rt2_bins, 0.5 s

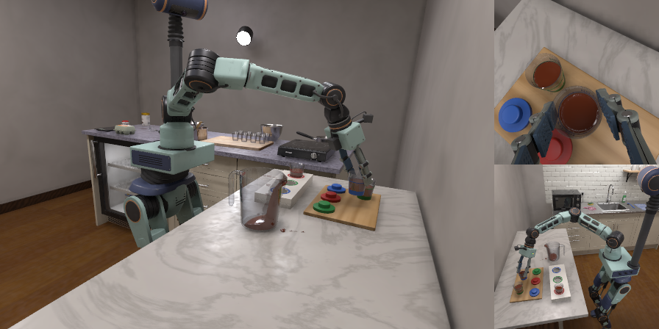R 707 60 110, 35 36 -86, 74 -67 1, 58. Base. Camera 761 -850 351, -43 87 -25, 89 45 4

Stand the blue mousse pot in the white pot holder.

0 45 105 136 129 129 108 152 128 128 128
